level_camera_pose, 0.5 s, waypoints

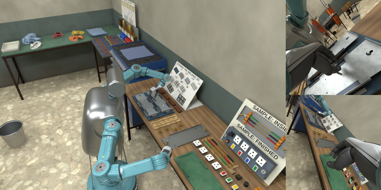R 101 1007 791, 12 97 23, 43 -26 87, 22, tips 15 29 124, 22 65 125, 4 65 125. L 56 1146 1600, -11 99 -5, 91 12 39, 23, tips 19 -28 124, 21 -64 125, 4 -68 126. Base. Camera 1198, -2 57 82, 100 4 0
R525752448512597523543474587022t500500500i500500500m500500500 L514787650489599495591512539023t500500500i500500500m500500500 B500500500

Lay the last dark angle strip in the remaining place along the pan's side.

L512788649500600500592500538022t495500501i500501500m500505499
